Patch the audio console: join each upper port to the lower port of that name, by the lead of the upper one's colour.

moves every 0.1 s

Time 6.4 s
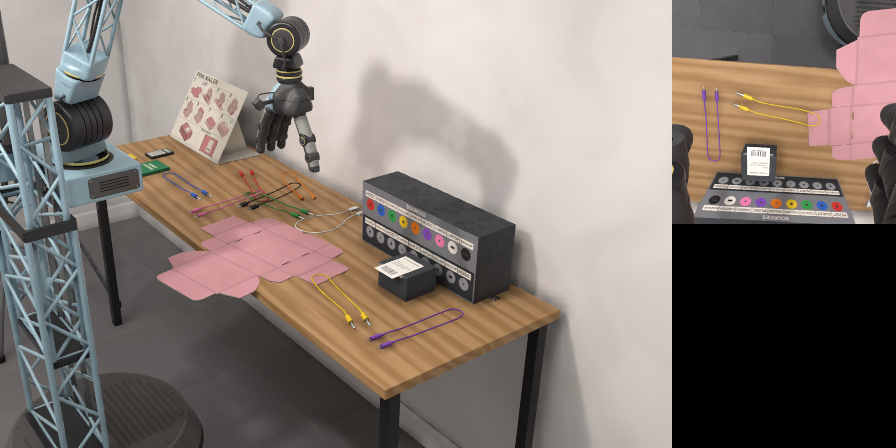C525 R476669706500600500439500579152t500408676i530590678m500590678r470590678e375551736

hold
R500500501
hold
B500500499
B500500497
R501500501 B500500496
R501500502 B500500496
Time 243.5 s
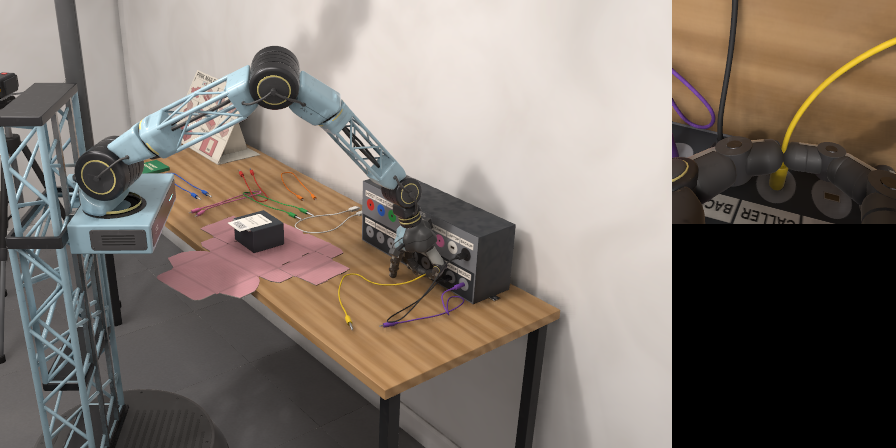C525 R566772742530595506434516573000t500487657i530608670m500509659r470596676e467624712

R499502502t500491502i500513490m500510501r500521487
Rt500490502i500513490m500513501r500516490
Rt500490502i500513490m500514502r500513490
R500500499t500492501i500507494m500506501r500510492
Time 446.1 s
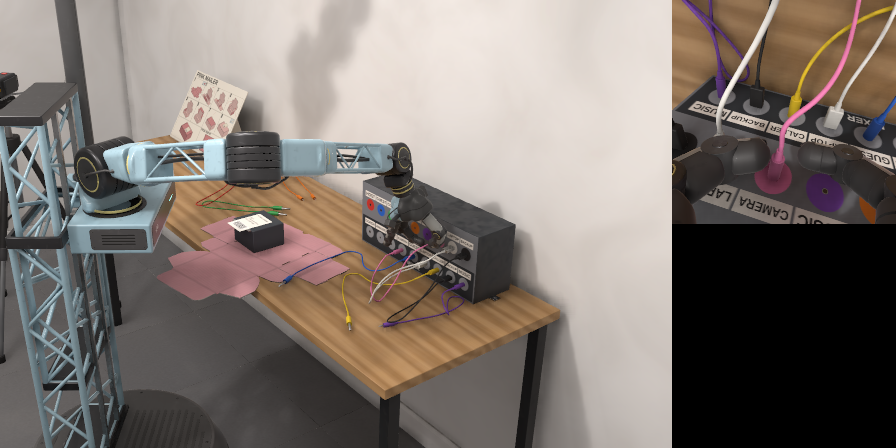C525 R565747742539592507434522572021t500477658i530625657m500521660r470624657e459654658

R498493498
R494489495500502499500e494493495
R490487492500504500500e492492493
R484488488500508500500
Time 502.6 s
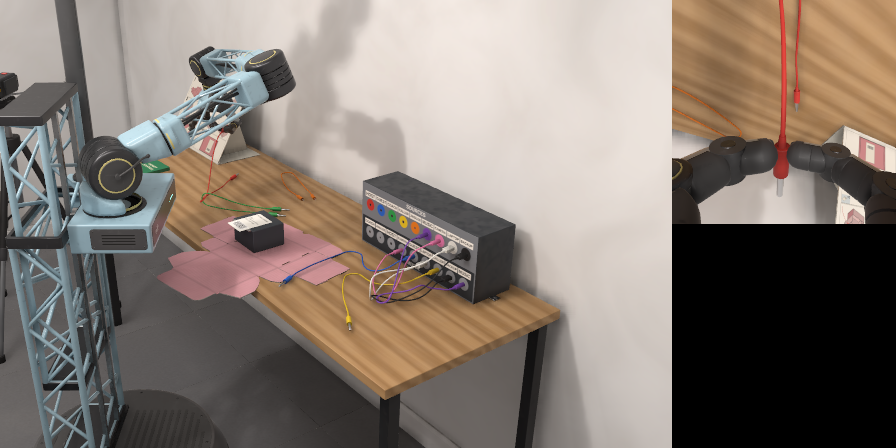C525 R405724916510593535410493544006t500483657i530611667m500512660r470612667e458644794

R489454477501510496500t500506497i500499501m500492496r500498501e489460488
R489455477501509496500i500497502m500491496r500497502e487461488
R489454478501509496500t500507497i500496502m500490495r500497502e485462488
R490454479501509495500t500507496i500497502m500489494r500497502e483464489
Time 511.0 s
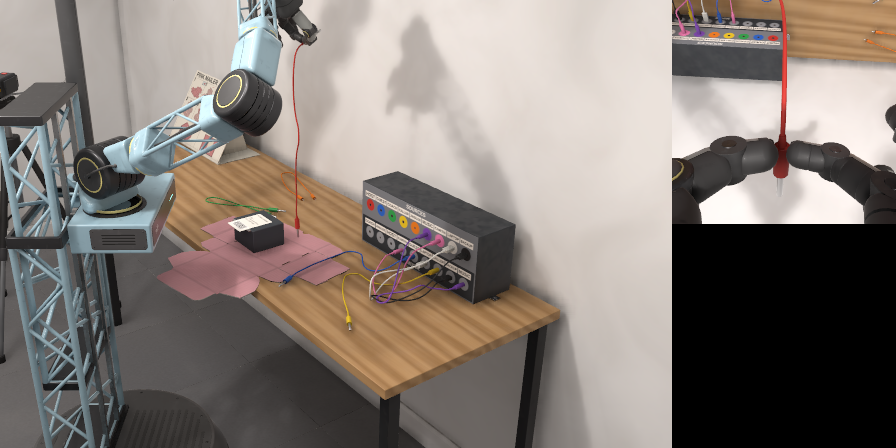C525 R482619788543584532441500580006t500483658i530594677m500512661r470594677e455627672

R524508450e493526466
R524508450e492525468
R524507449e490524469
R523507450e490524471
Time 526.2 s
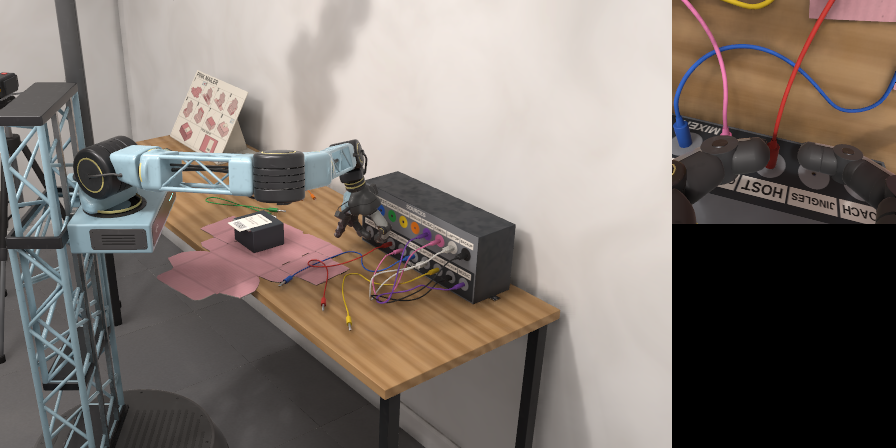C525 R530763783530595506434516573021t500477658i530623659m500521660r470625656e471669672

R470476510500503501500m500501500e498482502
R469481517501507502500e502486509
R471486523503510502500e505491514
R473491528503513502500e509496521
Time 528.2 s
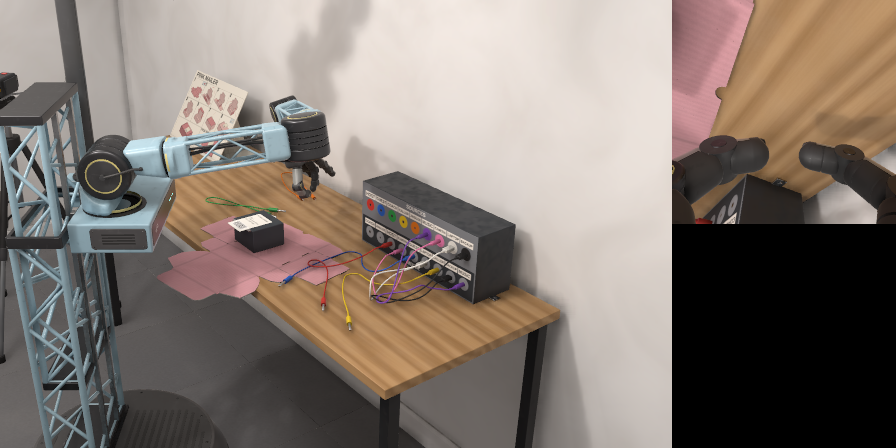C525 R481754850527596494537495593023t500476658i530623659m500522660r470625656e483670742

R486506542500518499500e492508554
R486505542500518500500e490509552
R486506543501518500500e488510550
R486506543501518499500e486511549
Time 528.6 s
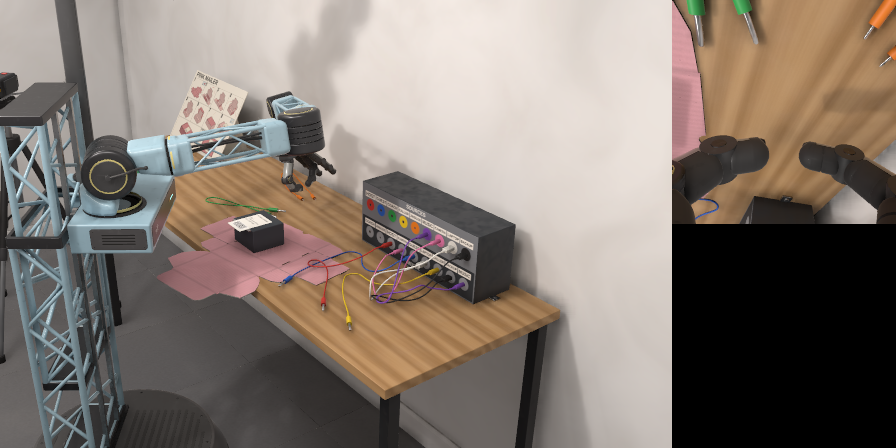C525 R476757868525596487560496580023t500476658i530623659m500522660r470625656e479674764

R486506542501518499500e483509551
R486506542500518500500e481511549
R487506542501518500500e479511549
R487506539501516499500e479511543
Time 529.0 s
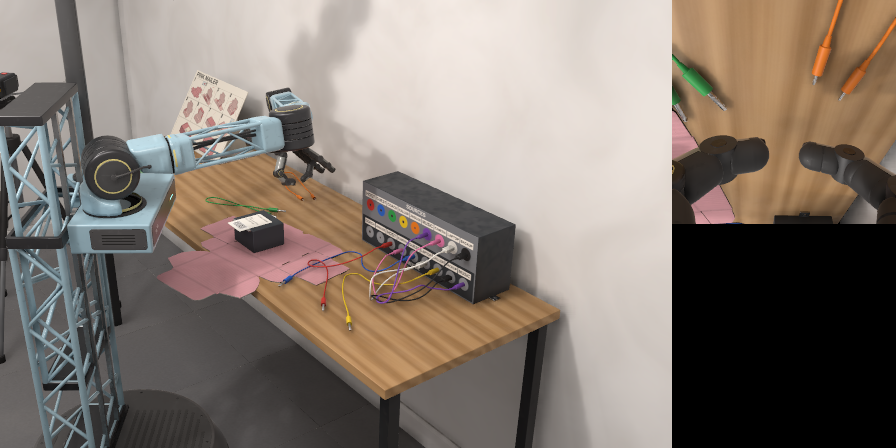C525 R470760885520596480579496561023t500476658i530623659m500522660r470625656e471678785

R488505534501514499500e480508537
R491503526501511499500e484506527
R495502518501507499500
R497501509501504500500
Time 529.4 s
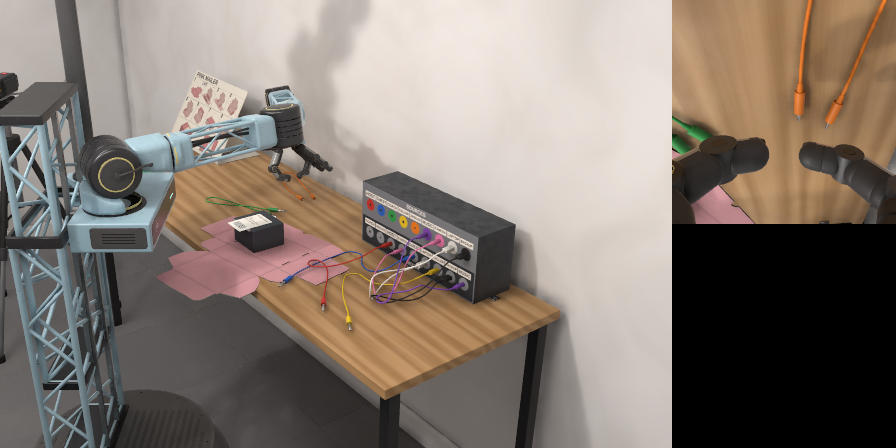C525 R466761897517596478588495547023t500476658i530623659m500522660r470625656e464681798

hold
R499500500500500500500
hold
hold
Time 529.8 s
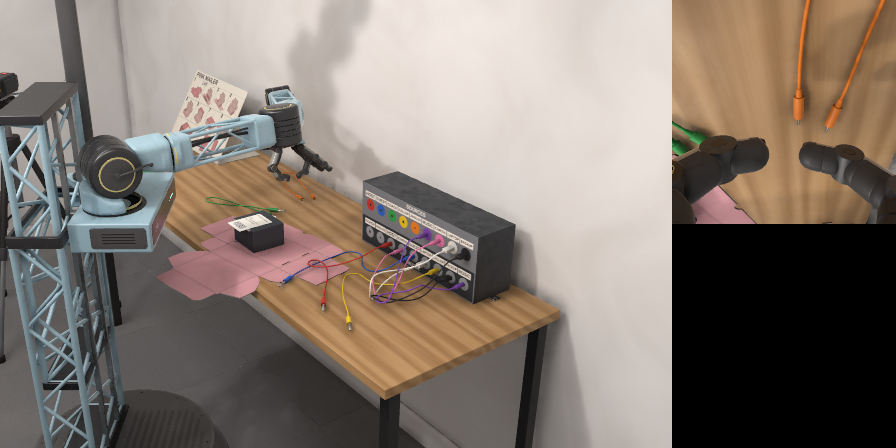C525 R466761897517596477589495545023t500476658i530623659m500522660r470625656e463681799

R502502501500499500500
R504507503501498499500
R505516507501497499500
R507524509501496499500e496515507
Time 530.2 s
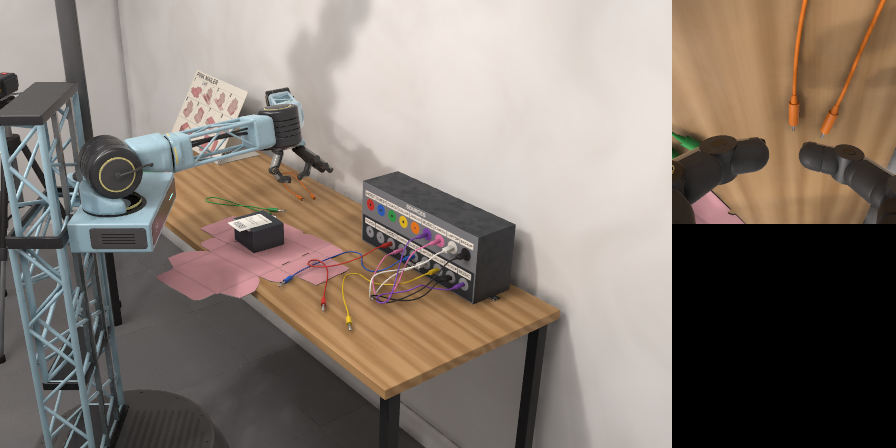C525 R467765899518596478588494547023t500476658i530623659m500522660r470625656e462682800

R507528508500496499500e495518507
R505527505e496517505
R502522502
R501517501
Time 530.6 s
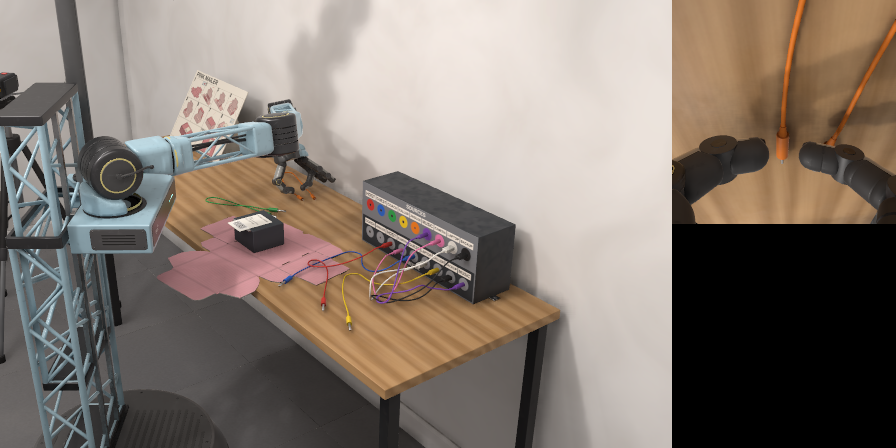C525 R469776901519596479586494550023t500476658i530623659m500522660r470625656e461689802

R500513500
R500509499
hold
R500501500
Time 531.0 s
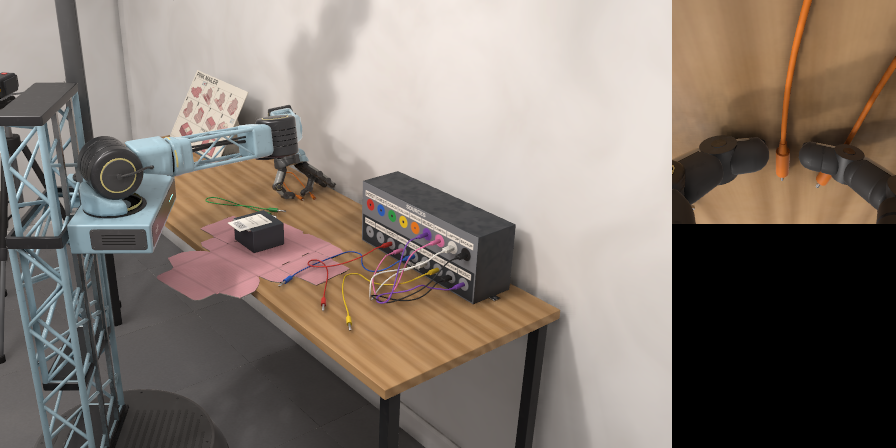C525 R469779901520596479586493550023t500476658i530623659m500522660r470625656e460691803

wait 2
Ri500502498
Rt500504500m500496500
R500499500t500505500m500495500
hold
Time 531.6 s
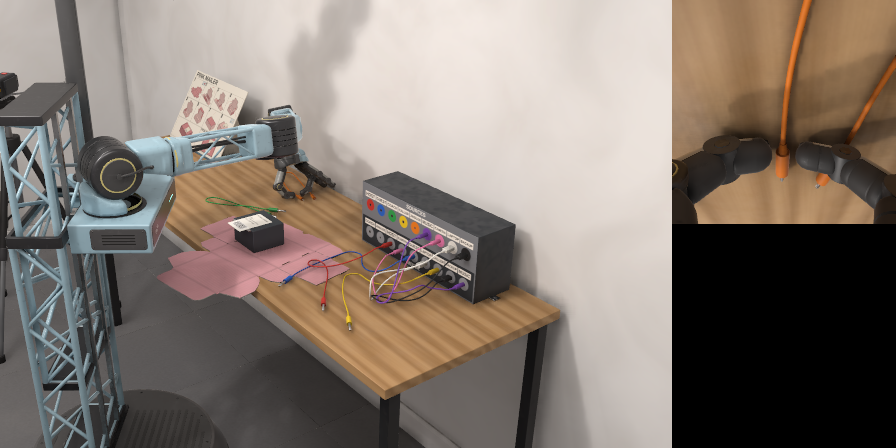C525 R469779902520596479586493550016t500479658i530622659m500519660r470625656e460691803

Rt500504500m500495500
R500500499t500503500m500495500
Rt500503500m500495500
Rt500503500m500495500
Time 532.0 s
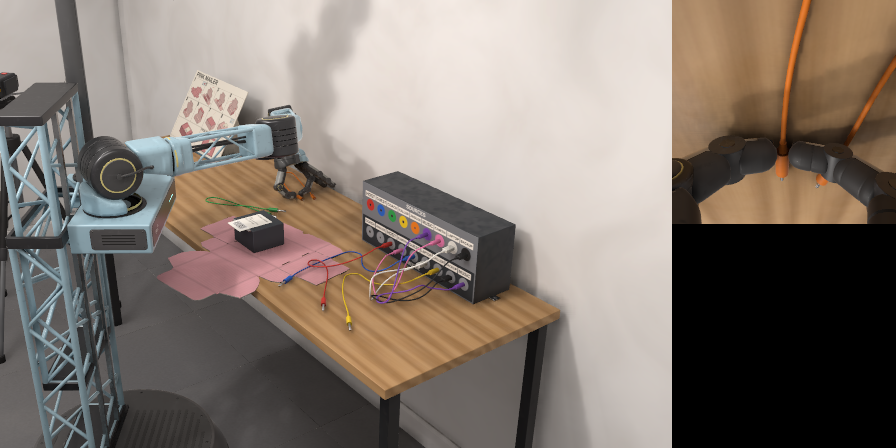C525 R469779901520596479586493550008t500482658i530622659m500514660r470625656e460690803

Rt500504500m500495500
Rt500504500m500495500
Rt500500499m500499499
Rt500503497i500500499m500493495r500496504
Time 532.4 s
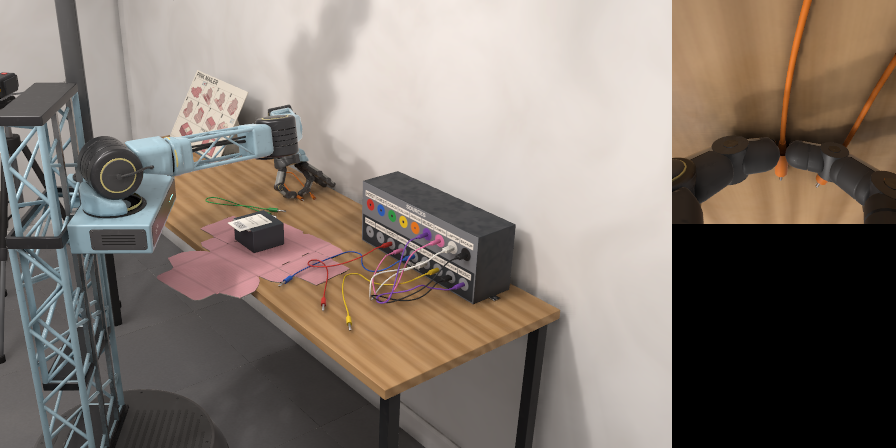C525 R469779901520596479586493550004t500484658i530622659m500511661r470625656e460690803

Rt500507495i500497503m500487491r500493506
Rt500510494i500493505m500483490r500493506
Ri500493506m500484490r500492506
R500499500t500511494i500492506m500483490r500492506
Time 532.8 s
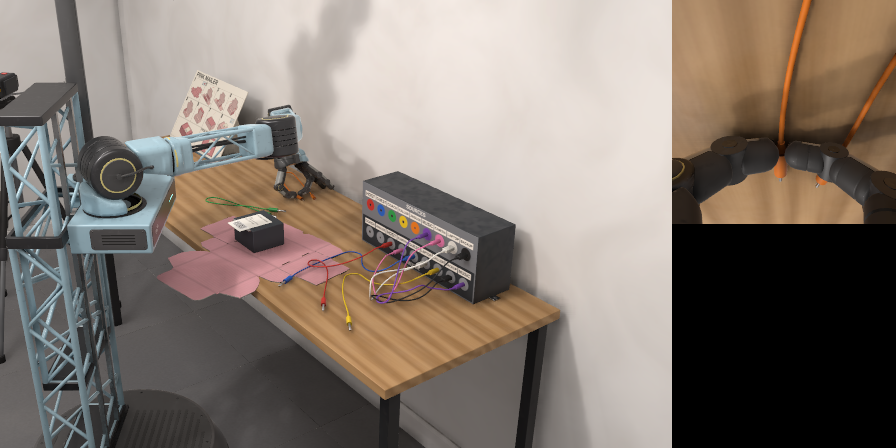C525 R469779901520596479586493550004t500484658i530617664m500511660r470618663e460690803

Ri500492506r500492506
Rt500511493i500492506r500492505
Ri500492505r500492505
Ri500493504r500492505
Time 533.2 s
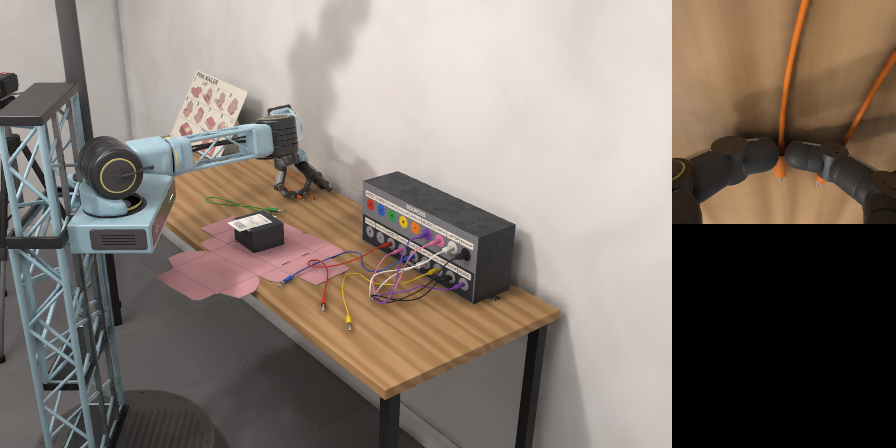C525 R469779902520596480586492550004t500484658i530613667m500511660r470607670e460690802

Ri500494504r500492505
Ri500492505r500492504
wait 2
Ri500492505r500496501
hold
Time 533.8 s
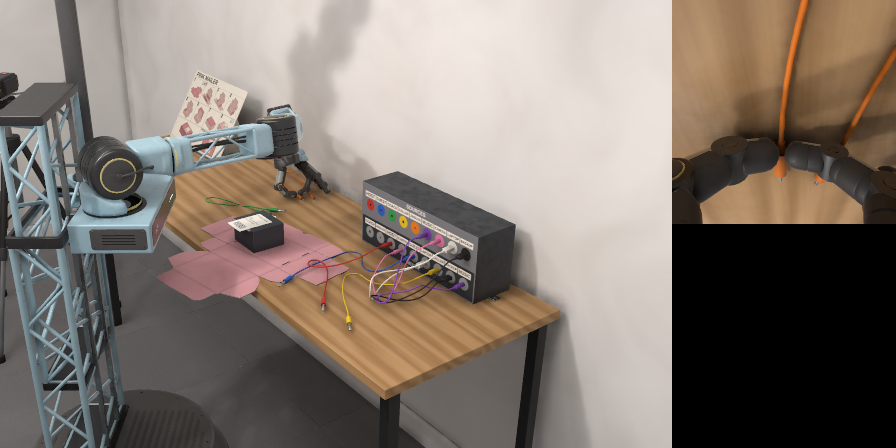C525 R469779902521596480586492550004t500484658i530611667m500511660r470596675e461690802

hold
R499499499
R499496499
R500492499i500492505
R500488500i500492505
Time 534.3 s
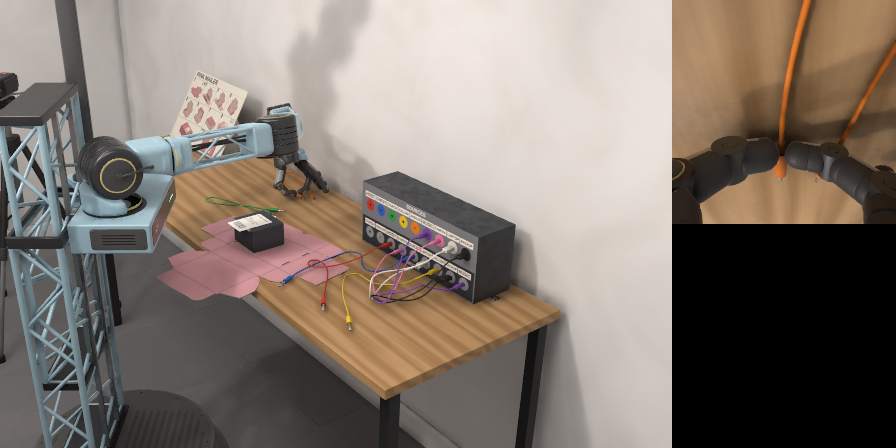C525 R469778901520596480586492550004t500484658i530608670m500511660r470594676e461689802

R500483500t500510494i500493504m500485491r500500501e502495499
R500479500
R500480499
R500484500i500498501
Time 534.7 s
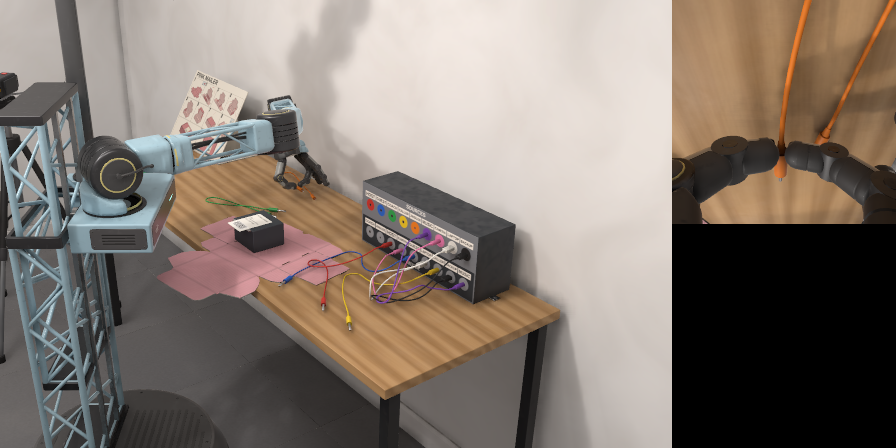C525 R469770901520596479586493550004t500484658i530600674m500511660r470595677e461686802

R500491500
hold
hold
R499499499500499500500
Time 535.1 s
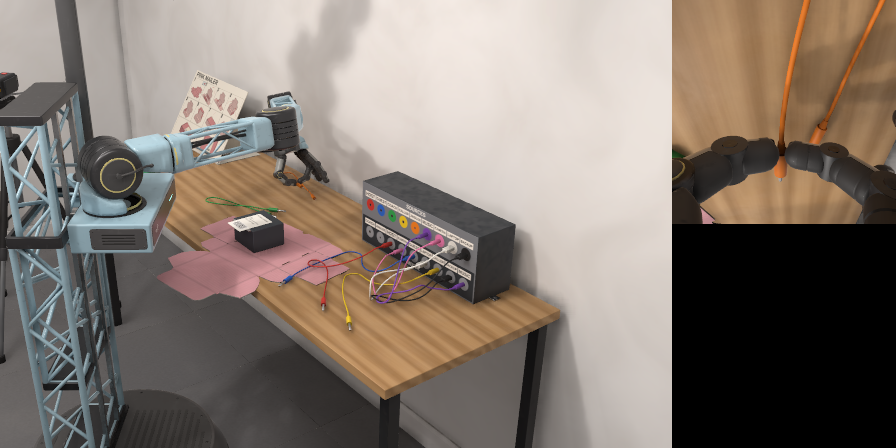C525 R469768902520596479586493550004t500484658i530599675m500511660r470594677e461684802

R500495496500498500500
R501491492500496500500
R502483486500493500500e511490483
R502477480500490500500e515486476
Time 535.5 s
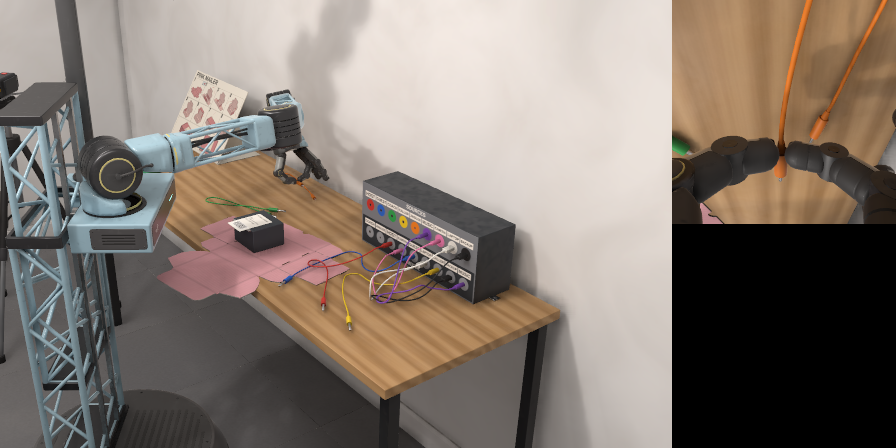C525 R469765900521596480584493554004t500484658i530599675m500511660r470594677e464681798

R503471474500487500500e518480468
R504468469500486500500t500511493i500499500m500484490e519476463
R504471465500484501500m500483489e519478460
R506475462499483501500i500499500e519482455
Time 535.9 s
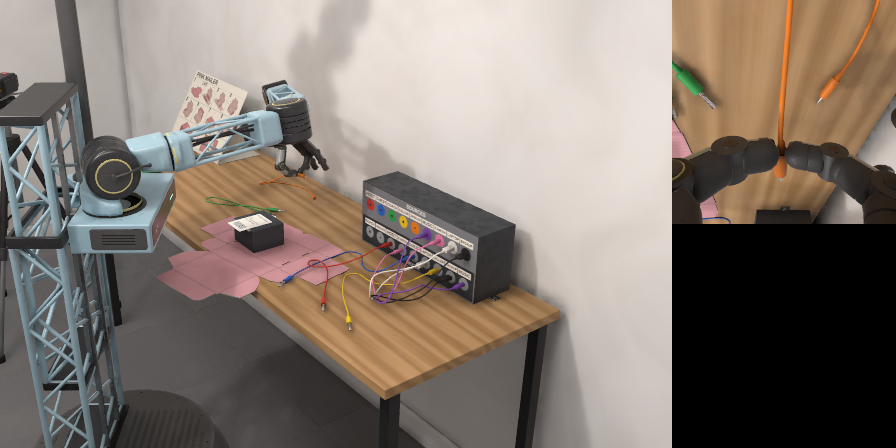C525 R471752887525596486570492571004t500484658i530598675m500511660r470594677e471673783

R508483459499483501500i500498501e518485453
R510489456499483501500e517487450
R510495454499482501500e516492447
R511497452499481501500e515495442
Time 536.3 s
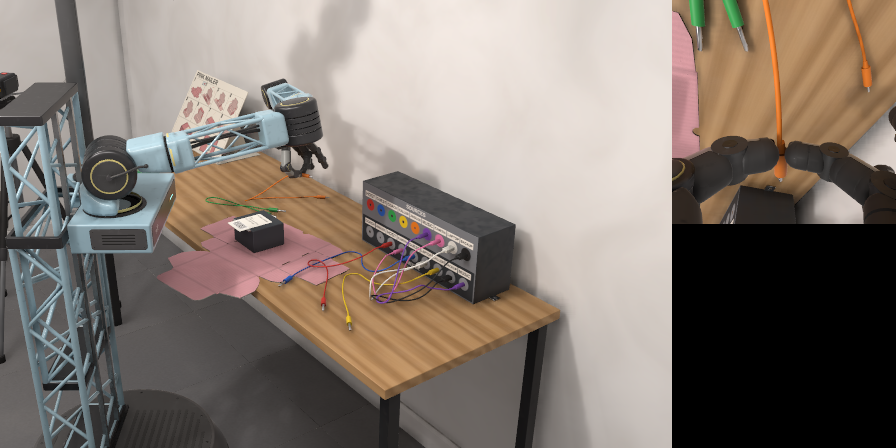C525 R474747869528596492549493587004t500484658i530596676m500511660r470594677e479667763

R511498452500481501500e512495441
R512498451500482500500e509495441
R511499452499482500500e506496441
R511499452499482501500e503496441
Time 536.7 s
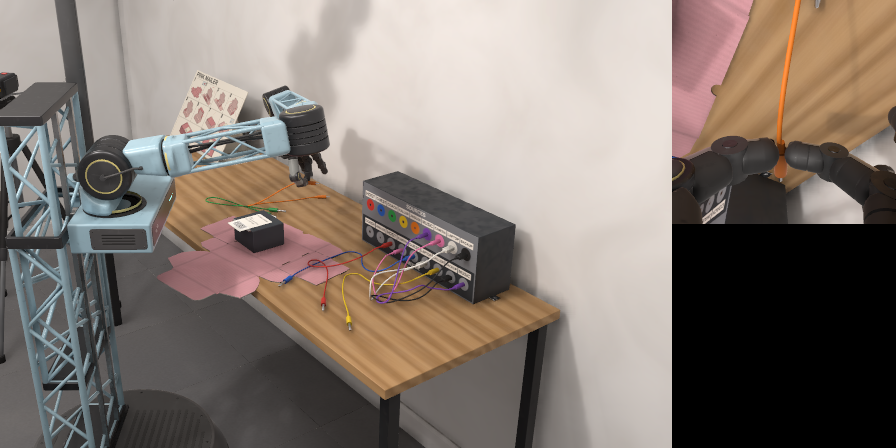C525 R479746852529596499528492596004t500484658i530596676m500511660r470594677e483665738

R511498452499482501500e500497440
R512497452500482501500e497497437
R513500452500481501500e494501437
R516502452499481501500e492504438
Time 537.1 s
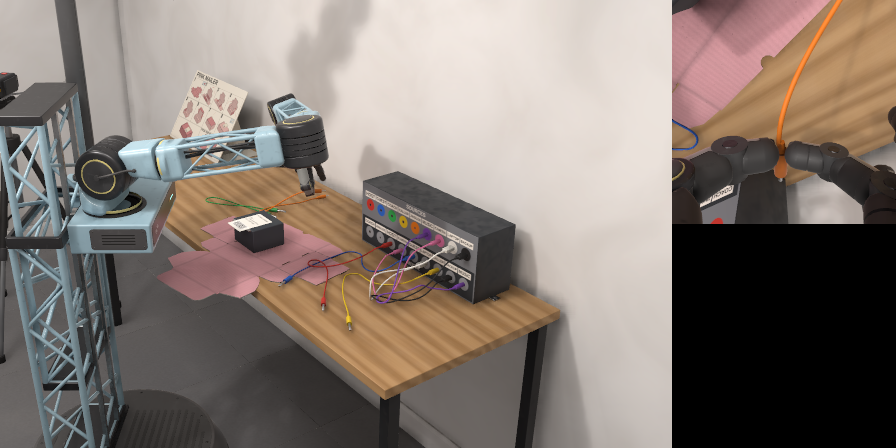C525 R483745833528596507501493600004t500484658i530596676m500511660r470594677e482664712

R519505453498482501500e490507442
R523508455498482501500e487505444
R526512456498482501500e485507447
R529513455498482501500e484510450
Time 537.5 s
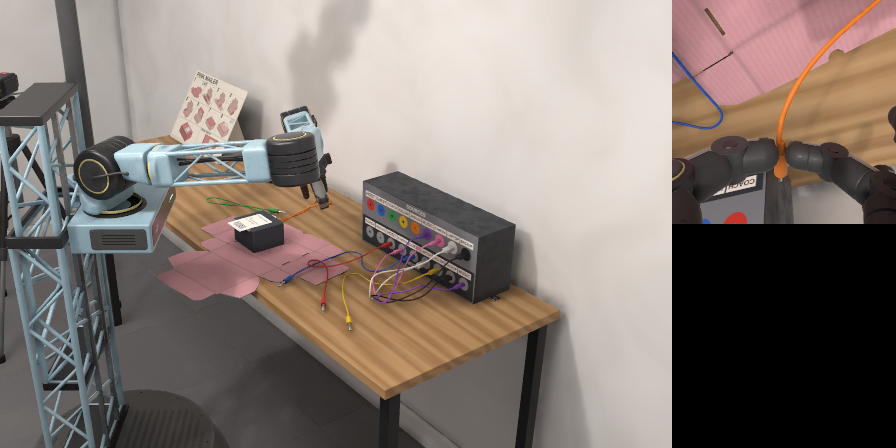C525 R492748814524596512474494596004t500484658i530596676m500511660r470594677e477667689

R530514456497482501500e484510454
R531515457497482501500e484510459
R530516461498483500500e485512466
R529517466498486500500e488513473
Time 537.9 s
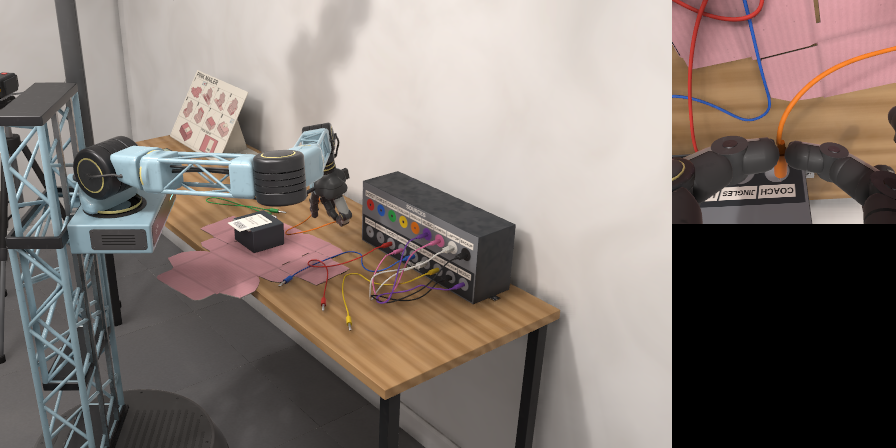C525 R506755794519597515448497585004t500484658i530596676m500511660r470594677e471672672

R527519476498490500500
R525521485499493500500
R521520493
R517517497e502511502
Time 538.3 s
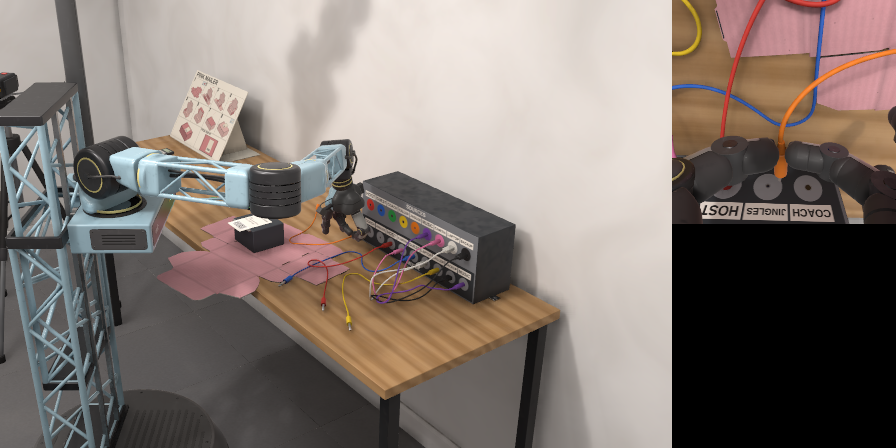C525 R516763787517597516439498579004t500484658i530596676m500511660r470594677e469677668

R512512500e503511504
R508509501
hold
hold
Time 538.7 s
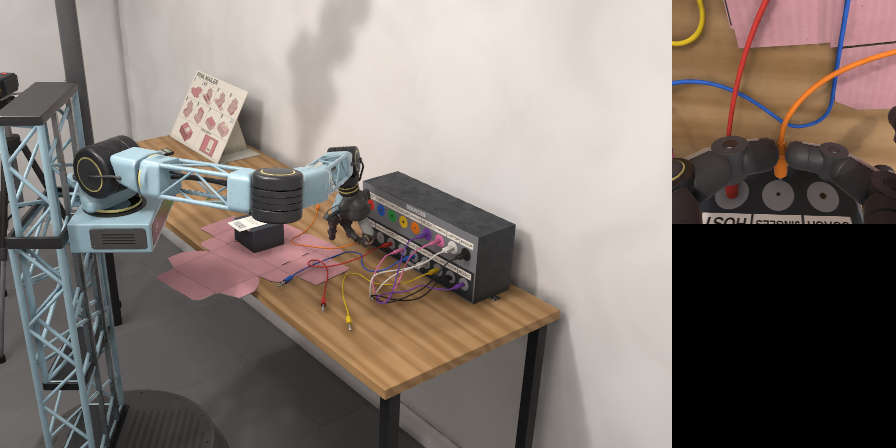C525 R520767787517597516439498579004t500484658i530596676m500511660r470594677e470680669

hold
R500500500
R501500501500499500500t500513492i500499500m500480488r500501499
R503500503t500516490m500476484
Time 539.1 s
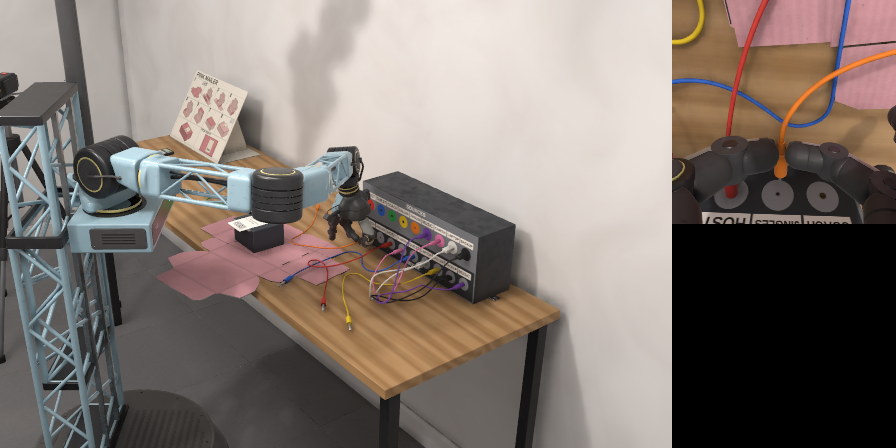C525 R520767787517597516438498579004t500484658i530595676m500511660r470594677e470680669

R507500505500500500500t500517489m500475483
R511500507500501500500m500474482
R513501508t500518489
R510502508500501500500e505503510
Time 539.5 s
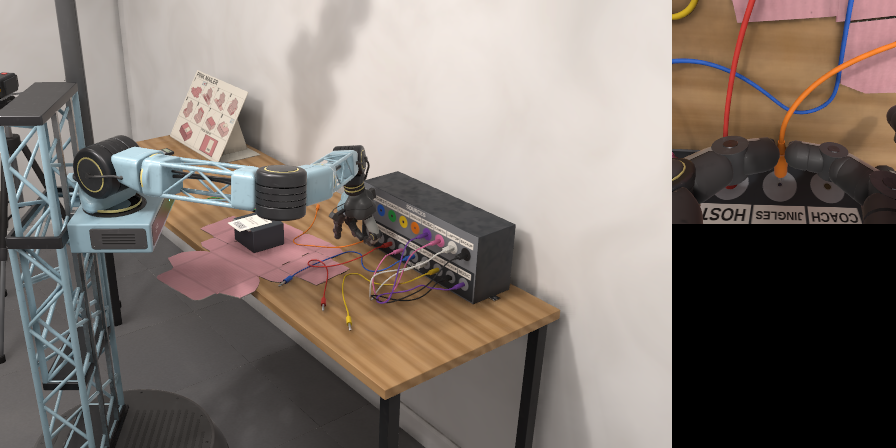C525 R524767790517597516439498579003t500484659i530595676m500511661r470595676e472680672

R508503506e504504508
R506503504e503504506
R505502503e502502504
R503503503e502503504
